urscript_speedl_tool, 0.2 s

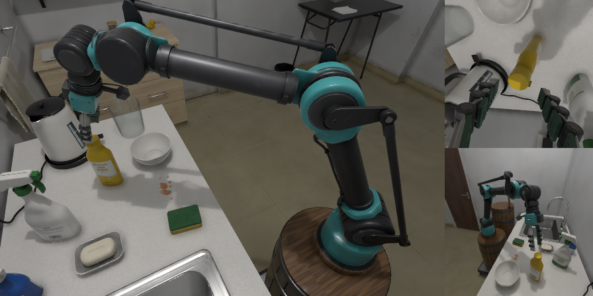R -367 440 536, -34 92 19, 2 21 -98, 61. Camera 697, -1 70 72, 100 1 0

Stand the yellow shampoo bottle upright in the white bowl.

speedl(in_tool([-0.008, 0.005, 0.088, 0.00, 0.00, 0.00]), a=5)
rq_move(130)
